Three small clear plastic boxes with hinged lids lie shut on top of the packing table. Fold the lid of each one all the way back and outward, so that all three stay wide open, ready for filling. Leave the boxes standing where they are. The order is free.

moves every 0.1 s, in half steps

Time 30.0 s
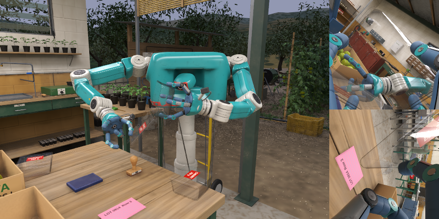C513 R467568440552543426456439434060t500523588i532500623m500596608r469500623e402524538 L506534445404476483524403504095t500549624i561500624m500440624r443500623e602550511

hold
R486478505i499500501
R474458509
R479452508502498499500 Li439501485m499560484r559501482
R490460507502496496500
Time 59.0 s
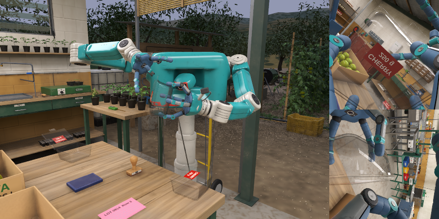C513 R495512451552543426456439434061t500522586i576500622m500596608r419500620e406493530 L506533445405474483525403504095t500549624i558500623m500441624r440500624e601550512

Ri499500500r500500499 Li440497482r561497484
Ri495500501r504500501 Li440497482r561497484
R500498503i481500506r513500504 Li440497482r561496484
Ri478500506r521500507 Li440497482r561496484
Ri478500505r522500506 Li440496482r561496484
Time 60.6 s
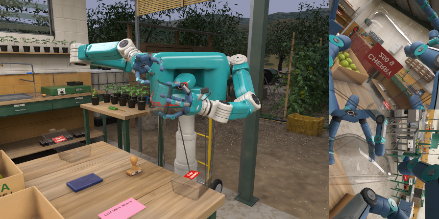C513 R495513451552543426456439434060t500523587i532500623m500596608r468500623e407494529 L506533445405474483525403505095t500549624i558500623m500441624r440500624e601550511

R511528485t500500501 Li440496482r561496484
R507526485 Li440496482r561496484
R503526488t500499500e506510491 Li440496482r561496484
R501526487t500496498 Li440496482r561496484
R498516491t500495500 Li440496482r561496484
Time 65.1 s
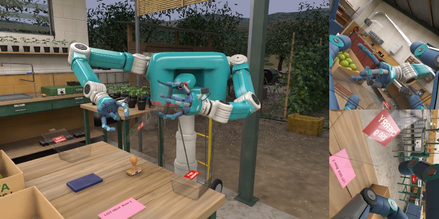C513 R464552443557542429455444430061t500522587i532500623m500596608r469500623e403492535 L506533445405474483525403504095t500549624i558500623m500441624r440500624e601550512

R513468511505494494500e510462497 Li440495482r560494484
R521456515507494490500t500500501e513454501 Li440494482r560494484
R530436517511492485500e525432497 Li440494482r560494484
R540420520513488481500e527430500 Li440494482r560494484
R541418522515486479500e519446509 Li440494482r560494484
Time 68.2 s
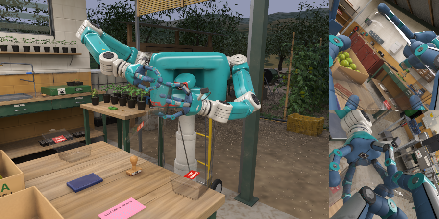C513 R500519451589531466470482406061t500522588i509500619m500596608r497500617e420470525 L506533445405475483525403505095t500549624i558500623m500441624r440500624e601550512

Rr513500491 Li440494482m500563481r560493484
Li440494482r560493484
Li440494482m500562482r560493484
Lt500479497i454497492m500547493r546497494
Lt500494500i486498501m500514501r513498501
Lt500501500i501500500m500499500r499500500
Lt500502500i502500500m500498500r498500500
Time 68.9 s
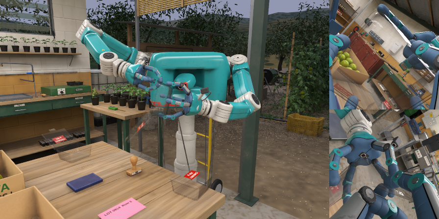C513 R500520451588531465469482406061t500522588i509500619m500596608r498500617e420470525 L506533445405475483525403505099t500551624i560500623m500438624r438500623e601550512

Lt500503500i503500501m500498501r497500501
Lt500505500i504500501m500497501r497500501
Lt500518500i512500499m500488498r488500498
Lt500524497i519500494m500477491r480500492
Lt500528490i525500488m500473485r474500486
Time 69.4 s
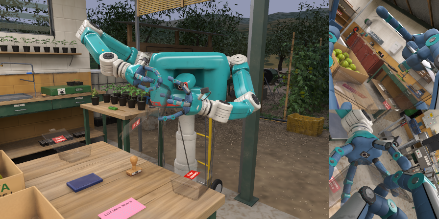C513 R500520451588531465469483406061t500522588i509500619m500596608r498500617e420470525 L506533445405474483525403505126t500572623i576500621m500420620r422500620e601550512

Lt500521489i517500490m500483489r482500489
Li509500494m500494495r492500494
Lm500502500r500500499
Lr502500501
hold
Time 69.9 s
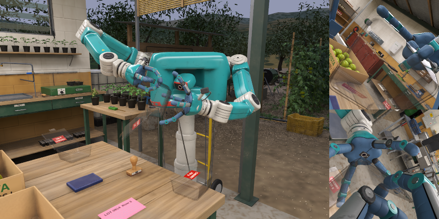C513 R500520451588531465469483406061t500522588i509500619m500596608r498500617e420470525 L506533445405474483525403505126t500589613i588500614m500412613r411500613e601550512

hold
hold
hold
L502498503
L505498504
L511500505
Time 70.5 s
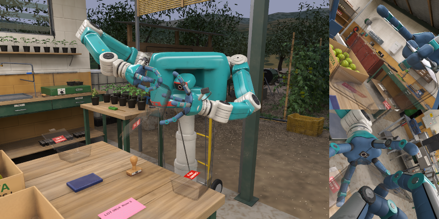C513 R500520451588531465469483406061t500522588i509500619m500596608r498500617e420470525 L506533445405474483525403505126t500589613i588500614m500412613r412500613e601551512

L518502504
L530504507
R494496502 L542506509
R476490498 L554512510
R457486492498502501500 L564514513e558518515
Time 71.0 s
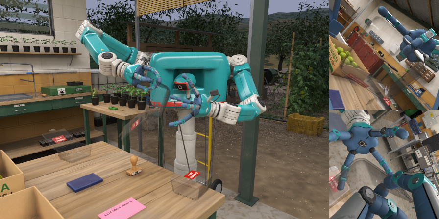C513 R497519450588531465469483406061t500522588i509500619m500596608r498500617e419470526 L516536447405474483525403504126t500589613i588500614m500412613r412500613e609554514

R448492486497506502500 L576518516
R447500479498514504500 L580520518
R447514465496524508500 L576518516
R446526457493530510500 L564514513
R446532453491534512500 L544508510
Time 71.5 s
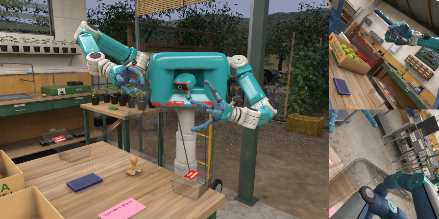C513 R484521443581534453458478412061t500522588i509500619m500596608r498500617e415471529 L534541450405474483525403504126t500589613i588500614m500412613r412500613e626559520

R441532454492536513500 L525504507
R436534460496536515500 L511500505
R433536470497536517500
R428538476499536518500
R426540480501534519500
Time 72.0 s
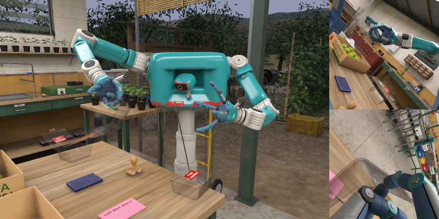C513 R464533431552542426433466434061t500522588i509500619m500596608r498500617e410479530 L539542451405474483525403504126t500589613i588500614m500412613r412500613e628560522

R425540486504534519500
R422540492507534520500
R421540501508532521500
R420540509511530522500
R421540514514528522500
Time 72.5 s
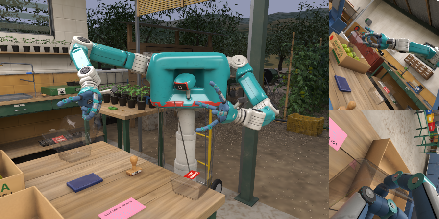C513 R442545428519554418424456453061t500522588i509500619m500596608r498500617e406486533 L539542451405474483525403504126t500589613i588500614m500412613r412500613e628560522

R420540519514528522500
R422538525515528524500
R423538534518528521500
R426534542520526520500e499490506
R427534546523524521500e501490502 L501498502
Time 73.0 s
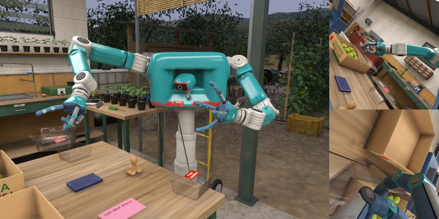C513 R420557436486567427423447465061t500522588i509500619m500596608r498500617e405486534 L539542451405474483525403504126t500589613i588500614m500412613r412500613e628560522

R428532548524524522500e502496499
R431530551525522521500e502498499
R435526560527522520500e500496503
R439522565527522517500e498498504
R444520566527520517500e498498504
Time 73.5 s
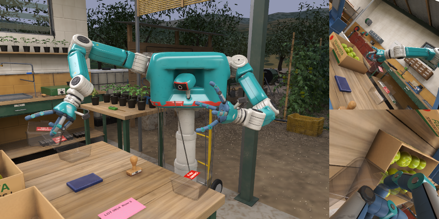C513 R400566451459577451427441467061t500522588i509500619m500596608r498500617e405484535 L539542451405474483525403504126t500589613i588500614m500412613r412500613e628560522

R446522565529518516500e495506506
R450528554525516511500e494518502
R454538539521512505500
R461550518515508497500
R470560503510504490500
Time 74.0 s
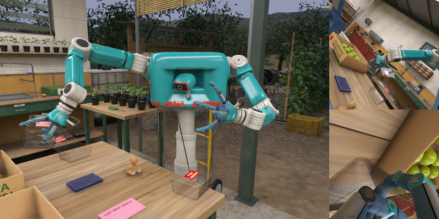C513 R387577464449582475426443464061t500522588i509500619m500596608r498500617e404489534 L539542451405474483525403504126t500589613i588500614m500412613r412500613e628560522

R476564495506502488500
R481562494505502489500
R488558497
R492552499500500497500
R496546501e511528482
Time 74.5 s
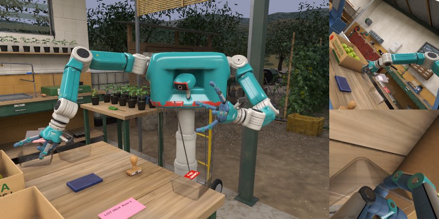C513 R382594462455587479422450463061t500522588i509500619m500596608r498500617e406500529 L539542451405474483525403504126t500589613i588500614m500412613r412500613e628560522

R498540501
R500530500
R498520501
R500516503
R501514502
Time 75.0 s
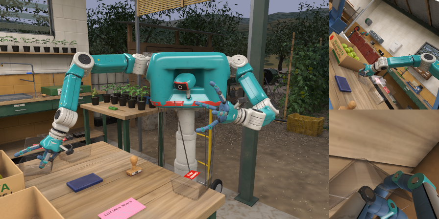C513 R382603462455587479422450463061t500522588i509500619m500596608r498500617e408505525 L539542451405474483525403504126t500589613i588500614m500412613r412500613e628560522

R501508502
hold
hold
hold
hold
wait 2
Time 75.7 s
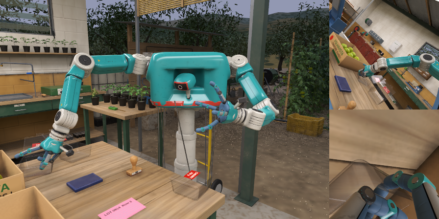C513 R382603462455587478422450463061t500522588i509500619m500596608r498500616e409506525 L539542451405474483525403504126t500589613i588500614m500412613r412500613e628560522

L500498500
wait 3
Ri486500491r509500494
Ri509500499r490500502
Rr491500500
Ri519500507r483500507
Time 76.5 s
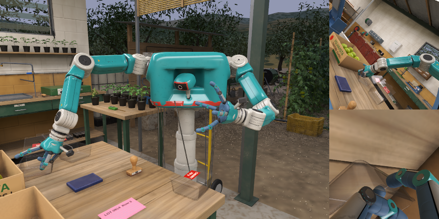C513 R382604462455587479422450463060t500523588i515500618m500596608r492500617e409506525 L539542451405474483525403504126t500589613i588500614m500412613r412500613e628560522

Ri519500507r481500508
Rt500500501i520500505r481500507
Ri519500502r480500505
Rt500499502i518500501r479500503
Ri517500500r479500502
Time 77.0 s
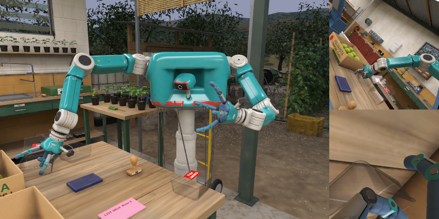C513 R382604462455587479421450463060t500523589i543500626m500596608r463500627e409506525 L539542451405474483525403504126t500589613i588500614m500412613r412500613e628560522

Rt500498499i516500498r481500500
Rt500497497i514500497r483500498
Rt500496498i514500496r485500497
Rt500496498i513500496r486500496
Rt500498496r488500496
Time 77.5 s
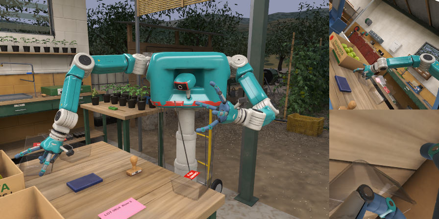C513 R382603462455587479421450463064t500519584i563500621m500596608r439500624e409506525 L539542451405474483525403504126t500589613i588500614m500412613r412500613e628560522

Rt500500494i505500498 Lt500502499m500500501r500500501
Rt500502496 Lt500495504i494500505m500494496r506500505
Rt500505501 Lt500483510m500493496
Rt500506509 Lt500485509m500493495r506500504
Rt500505513 Lt500473511m500495496
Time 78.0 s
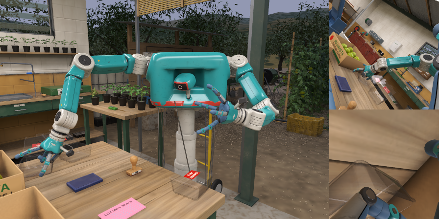C513 R382604462455587479421451463058t500525585i566500620m500596608r433500622e409506525 L539542451405474483525403504126t500575622i583500618m500405609r417500618e628560522

Rt500502513 Lt500466510
Rt500498508 Lt500465507
Rt500497499i501500502r500500501 Lt500463501m500498499
Ri500500502 Lt500461494
Rt500498496i500500503r500500501 Lt500463489
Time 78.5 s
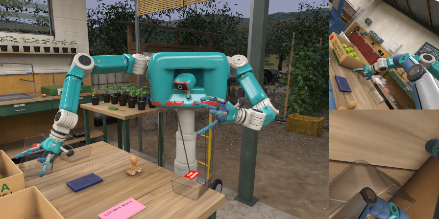C513 R382604462455587479422450463059t500524591i567500622m500596608r433500622e409506525 L539542451405474483525403504102t500518628i582500618m500402607r418500618e628560522

Rt500497501i500500502r500500501 Lt500465484
Rt500496506i500500501 Lt500471481
Rt500495510 Lt500480482
Rt500495511 Lt500488483
Rt500497508 Lt500493483
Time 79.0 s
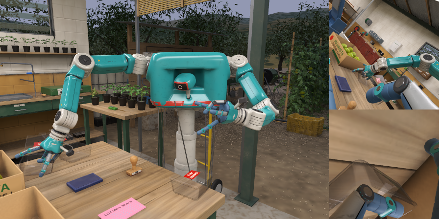C513 R382603462455587479421450463064t500519600i567500623m500596608r432500623e409506525 L539542451405474483525403504065t500481601i582500618m500403607r418500618e628560522

R501496502t500500505 L498500501496502498500t500495484
R506480501505504504500t500503500 L500506503482508489500
R510458500509506506500 L502510506467514479500t500499495
R517446500512506506500 L505514506461518477500
R518442501510506507500 L505514506459518475500
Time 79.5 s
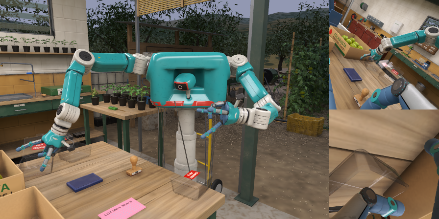C513 R385595462451586486422450463062t500521601i567500623m500596608r432500623e409502525 L540546452401486499513404526061t500477588i582500618m500403607r418500618e627555517

R526432501505506511500e508458497 L502514506459518475500
R534422500499502513500e507448500 L502512506459518475500
R542416499497500512500e505446506 L503514508461518474500t500500499
R544416500496500508500 L503512508461518474500
R547426500496502495500 L502512509459518475500t500500499
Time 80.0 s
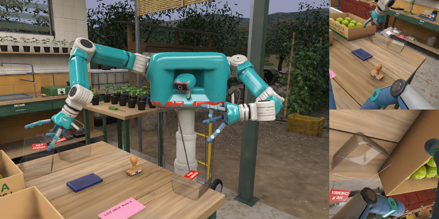C513 R395574462444582486426443464061t500522601i567500623m500596608r432500623e410489526 L540551454402514516498419559061t500477587i582500618m500403607r418500618e626545510

R552438499500504480500 L500512507459518475500t500500499
R556448499502506466500 L502514509461518474500
R559458499504506458500 L502514509462516476500
R557462500504508452500 L502514509461518477500
R557460500504508452500 L500512507459518475500
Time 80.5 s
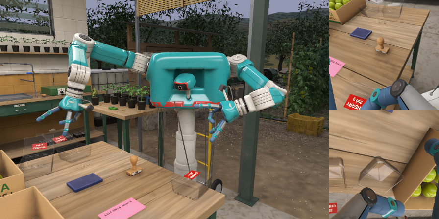C513 R410563461472595490410470468061t500522601i567500623m500596608r432500623e408483531 L541556455411540521495444583061t500477587i582500618m500403607r418500618e626537506

R559462499504508452500e495492511 L500512507461518474500
R560462498503508450500 L500512510461518477500
R560460498503506450500 L503514510461518477500
R560462501503506450500 L502514509459516475500
R558464502504508452500 L500512510461516474500
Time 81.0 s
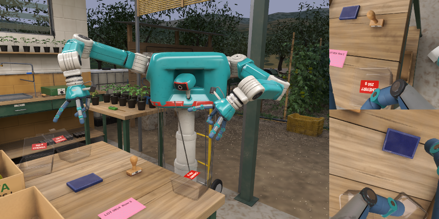C513 R429552461521598495405519474061t500522601i567500623m500596608r432500623e406483533 L541561457429569513502483599061t500477587i582500618m500403607r418500618e628531504

R557464500504508452500 L500512510462518476500
R559464499503508450500 L500514510461518477500
R559464499503508450500 L500514510459518475500
R560464501504508452500 L503514510461518474500
R560464501504506452500 L503514510462518476500
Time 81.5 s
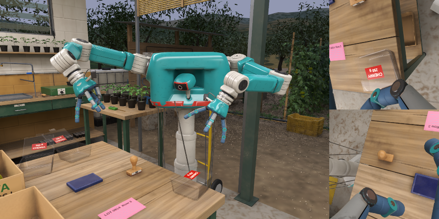C513 R446542460562578496422560482061t500522601i567500623m500596608r432500623e405488534 L542566459448585495520518596061t500477587i582500618m500403607r418500618e629525503

R562466499503506450500 L501516512461518477500
R562466499503508450500e491534502 L500516510461516477500
R560466501504508452500e489544505 L500516510461516477500
R561466502504508452500e490554503 L501514512459518475500
R563466501504506452500e491572502 L503514510461518474500
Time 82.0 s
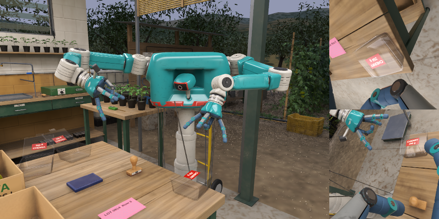C513 R464533460590543493456589489061t500522601i567500623m500596608r432500623e403498534 L543571461466589469542544579061t500477587i582500618m500403607r418500618e629521502

R563466501503506450500e493592508 L502514509466516478500
R563466501503508450500e499600506 L499506506479508488500
R562464499503508450500e508602507 L500500503492502496500
R562462499502508452500e518602501
R563464501502508452500e529602499
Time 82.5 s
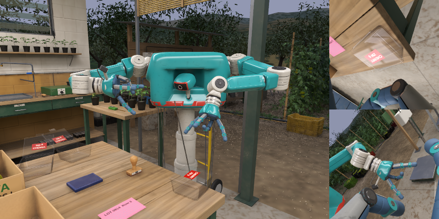C513 R479524459599503488496600494061t500522601i567500623m500596608r432500623e404524535 L543573461471586459550550570061t500477587i582500618m500403607r418500618e628520501

R563464501504508452500e539602496 L500498503
R557466500504506455500e544590495
R534480502501504474500e530554497
R511492502500502493500e510518500
Re500502500
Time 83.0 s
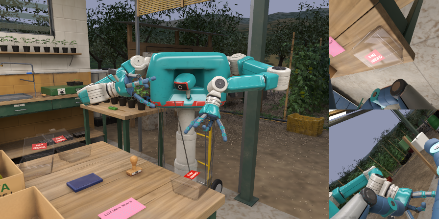C513 R490518459595475483525597496061t500522601i567500623m500596608r432500623e412542534 L543573461471587459550550571061t500477587i582500618m500403607r418500618e628520501

R500498503
Rt500499501i501500500r499500500
Rt500481517i508500498m500502498r492500498
Rt500445529i521500491m500505495r479500491
Rt500406517i531500482m500508493r469500482
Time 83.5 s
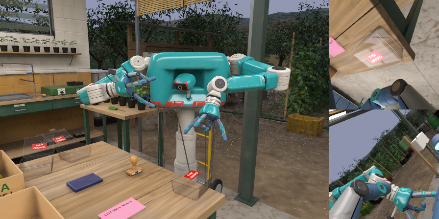C513 R490518459595475483525597496081t500502618i575500621m500597608r424500621e411542534 L543573461471587459550550571061t500477587i582500618m500403607r418500618e628520501

Rt500394482i530500478m500509491r471500478
Rt500427473r481500483
Rt500463473
hold
hold
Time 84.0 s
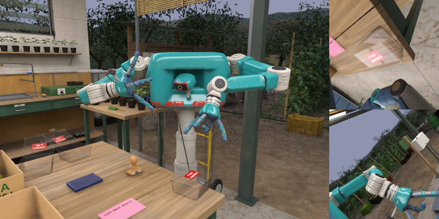C513 R490518459595475483525597496126t500397601i604500600m500604600r396500601e411542534 L543573461471587459550550571061t500477587i582500618m500403607r418500618e628520501

L491520477498500501500
L478542454497500502500
L473550443497500502500
L473548443495500504500
L476548451
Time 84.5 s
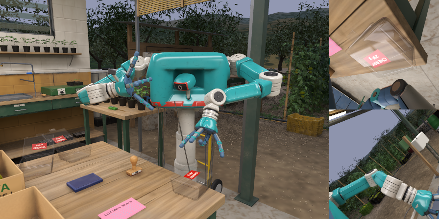C513 R490518459595475483525597496126t500397601i604500600m500604600r396500600e411542534 L537585448469585457549553569061t500477587i582500618m500403607r418500618e620526501

L478546457496500501500
L481544467
L485542476498500501500
L491536487
L495532494
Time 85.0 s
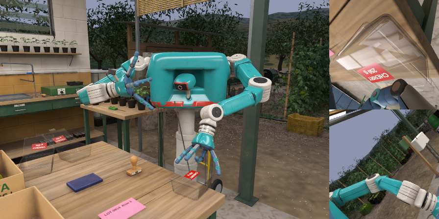C513 R490518459595475483525597496126t500397601i604500600m500604600r396500600e411542534 L533597440469584456549554569061t500477587i582500618m500403607r418500618e609532502

L497528500
L500522500
L498512501
L501502502
hold
hold
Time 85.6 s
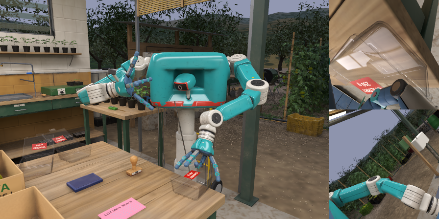C513 R490518459595475483525597496126t500397601i604500600m500604600r396500600e411542534 L533601440469584456549554569061t500477587i582500618m500403607r418500618e607535503

Li495500503r505500503
Li491500504r511500505
Li480500508r521500508
Li479500507r521500507
Li478500506r522500505
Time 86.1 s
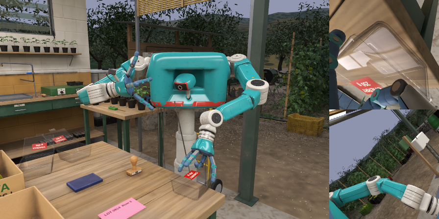C513 R490518459595475483525597496126t500397601i604500600m500604600r396500600e411542534 L533601440469584456548554569061t500477587i566500625m500403607r435500625e607535503

Li478500504r522500503
Li478500502r522500502
Li478500502r522500502
Lt500500502
Lr523500502
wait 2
Rt500501501i496500504m500496504r504500504 L500474503
Rt500510508i488500511m500488511r512500511 L502448506
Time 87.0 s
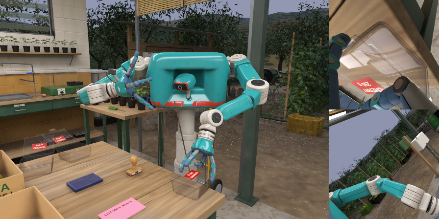C513 R490518459595475483525597496126t500397601i603500601m500603601r397500601e411542534 L533600440469584456549554569061t500477588i560500627m500403607r439500626e608534502

Ri489500509m500489509r511500509 L507430510
Ri495500504m500495504r505500504 L511422515
Rt500498496 L514416519
Rt500498496 L517412523501500502500
Rt500505503i514500486m500514486r486500486 L523416521503498508500
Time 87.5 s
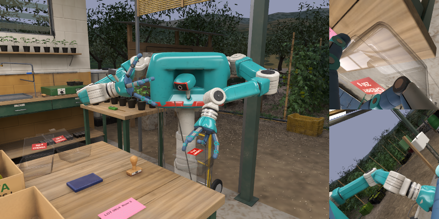C513 R490518459595475483525597496126t500407610i590500614m500590614r410500614e411542534 L536579444468584456548554569061t500477588i560500627m500403607r439500626e617522500

Rt500506505 L529420519505496514500
Rt500506504i513500487r487500487 L537428513508494521500
Rt500504502i504500496m500504496r496500496 L542436509513492528500
Rt500515507i488500510m500489510r512500510 L545440507515490534500e568504522
Rt500501502i495500505m500497503r505500505 L544440505515490534500
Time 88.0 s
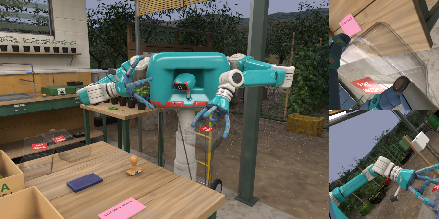C513 R490517459595475483525597496126t500417616i600500605m500599606r400500605e412541534 L546560447453579461531557576061t500477588i560500627m500403607r439500626e634517503

Rt500498500i490500508m500491506r510500508 L544442505515490534500
R506498501i492500505m500494503r508500505 L542442506515490534500
R539498496i491500505m500492504r509500505e528524484 L545442507513490535500
R576500489t500505502i498500501m500497502r502500501e556544469 L545442507513488535500
R594500486t500518507i478500510m500476511r522500510e570548463 L545442507515490534500
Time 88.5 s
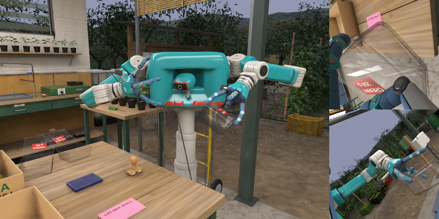C513 R499518458595475483525597496126t500417617i587500614m500588613r413500614e418546531 L557544449433565464505552586061t500477588i560500627m500403607r439500626e650518511

R595500485t500499499i498500502m500496503r502500502e577544463 L545442504515490534500
R594500486e578536465 L544442505514490532500
R594500486e571520465 L543442508514490532500
R594500486i503500498m500504498r497500498e564506465 L543442508515490534500
R592500487e560500466 L542442506513490535500
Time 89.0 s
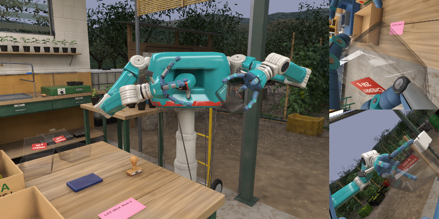C513 R525519453595475483525597496126t500416616i584500617m500583617r416500617e438554521 L569529450419546465482537591061t500477588i560500627m500403607r439500626e661520520

R592502487e561496468 L542442506513490535500
R592502487e565494470 L543442508515490534500
R592500487e569492472 L543442508515490534500
R587500486e568490475 L540448508513490531500
R573496488e559488479 L524466505507494520500
